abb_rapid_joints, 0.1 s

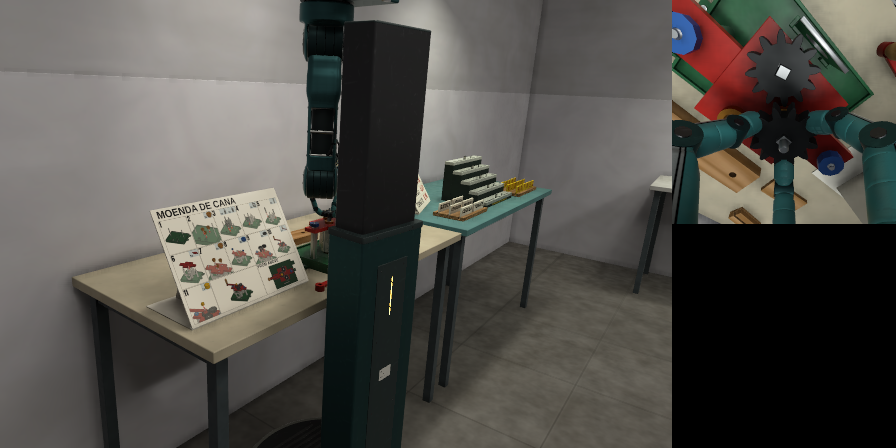R joints 46 -8 121 -15 -75 -158, 270 -242 167, 0 0 -100, -35 94 0, 41, tips 0 -29 150, 25 14 151, -25 15 151. Torso joints 838. Base. Camera -840 933 576, 65 -71 -27, -73 -68 4
MoveAbsJ [46.5,-8.2,120.7,-15.2,-75.2,-158.1], vmax, fine, tool0;
g_MoveTo 41.5;
Set_thumb [0.0,-28.9,150.4];
Set_index [25.0,14.4,150.7];
Set_middle [-25.5,14.7,150.6];
Set_torso [838.4];
Set_base [0.0,0.0,0.0];

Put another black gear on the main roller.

MoveAbsJ [46.6,-8.8,118.2,-15.2,-72.1,-157.7], vmax, fine, tool0;
g_MoveTo 26.1;
Set_thumb [0.0,-1.6,136.8];
Set_index [-8.0,-5.6,128.7];
Set_middle [8.4,-5.2,129.6];
Set_base [-0.1,0.0,0.0];
